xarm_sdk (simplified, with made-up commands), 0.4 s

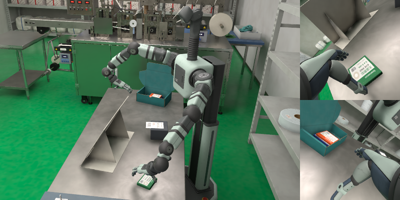R 395 -421 931, -24 -22 -94, -75 66 4, 81, tips 13 -31 89, 18 110 89, 3 111 91, -10 111 88. L 499 460 846, -13 -20 -97, -67 74 -6, 81, tips 13 18 100, 18 -97 100, 3 -97 101, -10 -97 98. Base. Camera 860 1496 1814, -30 -85 -44, -95 32 3
right.set_servo_cartesian([395.1, -421.4, 930.5, 177.7, -19.1, -130.5])
right.set_gripper_position(850)
right.move_thumb(13.1, -31.4, 88.8)
right.move_index(17.6, 110.5, 89.5)
right.move_middle(3.1, 111.2, 90.7)
right.move_ring(-10.4, 110.8, 87.6)
left.set_servo_cartesian([498.9, 460.4, 846.5, -176.3, -13.5, -138.5])
left.set_gripper_position(850)
left.move_thumb(12.5, 18.1, 99.6)
left.move_index(17.9, -96.6, 100.1)
left.move_middle(3.4, -96.8, 101.5)
left.move_ring(-10.3, -97.5, 98.1)
base.move(0.0, 0.0, 0.0)

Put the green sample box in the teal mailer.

right.set_servo_cartesian([395.2, -421.6, 930.6, 177.7, -19.1, -130.5])
right.move_thumb(13.1, -31.7, 88.4)
right.move_index(17.6, 110.9, 89.0)
right.move_middle(3.1, 111.2, 90.6)
right.move_ring(-10.3, 110.8, 87.6)
left.set_servo_cartesian([498.7, 462.0, 815.9, -176.4, -13.6, -138.0])
left.move_index(17.9, -96.2, 99.3)
left.move_middle(3.4, -96.3, 101.2)
left.move_ring(-10.4, -97.3, 98.1)
base.move(0.1, 0.0, 0.0)
